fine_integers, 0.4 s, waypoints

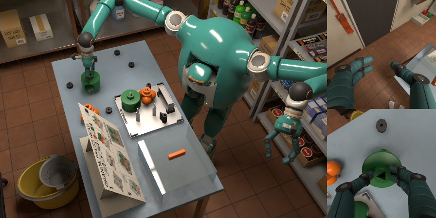R 409 -493 106, 5 -4 -100, -80 -60 -1, 29, tips 0 -23 145, 12 22 146, -12 24 146. L 425 502 380, 65 20 -74, 31 -95 1, 39, tips 0 29 146, 12 -27 147, -12 -27 147. Base. Camera 1134 508 1376, -50 -35 -79, -61 79 3
40936,-49344,10557,27959,-13942,941,2941,0,-2312,14461,1152,2249,14579,-1151,2428,14612,42480,50235,37975,-27977,-4525,-10925,3936,0,2902,14557,1152,-2744,14677,-1151,-2744,14677,0,0,0

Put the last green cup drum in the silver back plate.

41079,-45005,13928,28183,-12266,5278,1369,0,145,13407,1152,426,13981,-1151,461,13953,42456,50274,37917,-27980,-4527,-10921,3988,0,2943,14590,1151,-2778,14684,-1152,-2778,14684,-23,7,-2
